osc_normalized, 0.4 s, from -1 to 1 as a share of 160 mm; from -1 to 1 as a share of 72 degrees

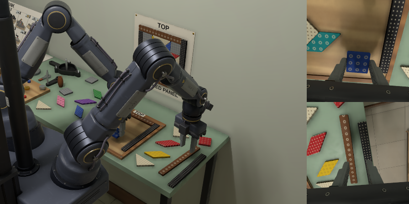R 414 -359 90, 0 0 -100, -12 -99 -1, 36. L 353 -64 51, 0 1 -100, -1 -100 -1, 48. Camera -584 -902 991, 69 49 -54, 61 -79 5

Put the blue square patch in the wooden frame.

[-0.049, -0.143, 0.027, 0.004, -0.001, 0.057, 0.34, -0.080, -0.168, -0.058, -0.002, 0.001, 0.004, 0.20]
